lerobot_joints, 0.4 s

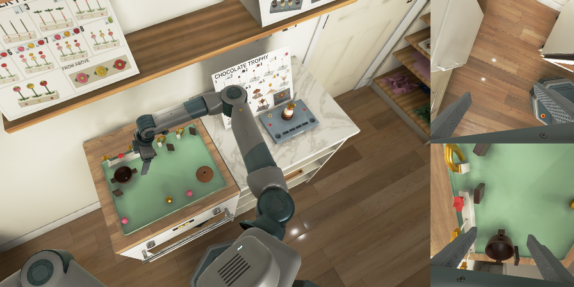R joints 88 48 -90 103 -91 67 0, 658 -203 984, 20 30 -93, -81 58 1, 102. L joints 100 -7 90 92 80 91 95, 560 554 1071, 0 0 -100, 0 -100 0, 128. Torso joints 733. Base. Camera 119 8 2063, 25 -38 -89, -85 -52 -2
{"right_j1.pos": 87.9, "right_j2.pos": 48.0, "right_j3.pos": -90.0, "right_j4.pos": 102.8, "right_j5.pos": -91.3, "right_j6.pos": 67.5, "right_j7.pos": 0.1, "right_grip.pos": 80, "left_j1.pos": 99.8, "left_j2.pos": -6.7, "left_j3.pos": 90.0, "left_j4.pos": 91.6, "left_j5.pos": 80.4, "left_j6.pos": 90.8, "left_j7.pos": 94.9, "left_grip.pos": 100, "t1.pos": 733.1, "forward.pos": 0.0, "left.pos": 0.0, "turn_left.pos": 0.0}

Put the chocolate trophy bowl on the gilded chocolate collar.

{"right_j1.pos": 87.2, "right_j2.pos": 36.8, "right_j3.pos": -90.4, "right_j4.pos": 92.4, "right_j5.pos": -91.6, "right_j6.pos": 65.7, "right_j7.pos": -1.8, "right_grip.pos": 80, "left_j1.pos": 99.9, "left_j2.pos": -6.7, "left_j3.pos": 89.9, "left_j4.pos": 91.7, "left_j5.pos": 80.3, "left_j6.pos": 90.9, "left_j7.pos": 94.8, "left_grip.pos": 100, "t1.pos": 732.8, "forward.pos": 0.1, "left.pos": 0.0, "turn_left.pos": 0.0}
